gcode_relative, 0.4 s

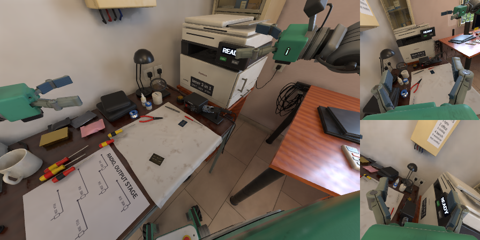R 460 -325 438, 84 54 -7, 53 -79 31, 116. L 484 169 347, 40 -91 -7, -91 -40 -1, 116. Base. Head -17 45. Camera 121 -21 521, 67 -20 -71, -29 -96 0

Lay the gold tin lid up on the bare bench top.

T1 G91 G1 X0.0 Y-0.4 Z-0.2
T2 G91 G1 X0.0 Y-0.4 Z0.1
M100 (base) 26.6 19.9 -5.1
